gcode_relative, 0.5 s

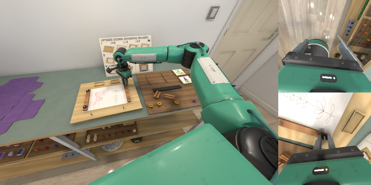R 643 -141 47, 0 0 -100, 93 36 0, 20. L 200 603 44, 0 -1 -100, 98 -19 0, 110. Base. Head -23 46. Camera 127 -30 486, 64 -28 -72, -39 -92 0

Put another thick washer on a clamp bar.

T1 G91 G1 X0.5 Y-0.1 Z0.0 A0.0 B0.0 C0.0 S32.4
